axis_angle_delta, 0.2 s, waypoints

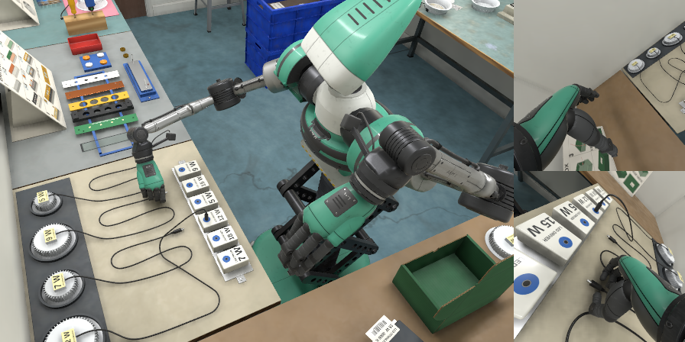R 566 -197 0, 0 -1 -100, 0 100 -1, 14, tips 17 26 106, 17 68 107, 6 44 74, -10 40 66, -22 39 60. L 426 442 505, 0 0 -100, -100 0 0, 96, tips 15 12 123, 21 -106 124, 4 -106 125, -13 -107 122, -28 -104 102. Base. Camera 709 743 1089, -33 -61 -72, -90 43 5

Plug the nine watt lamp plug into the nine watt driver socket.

right position: 0.0 0.0 -0.6; rotation: 0.94 0.26 0.22 0.2; gripper: 1.4; thumb: -0.1 0.0 0.0; middle: 0.0 0.0 0.0; ring: 0.0 -0.1 -0.1; little: 0.0 0.0 0.0
left position: 0.0 0.0 0.0; rotation: 0.53 0.05 0.85 0.1
base: 0.0 0.0 0.1
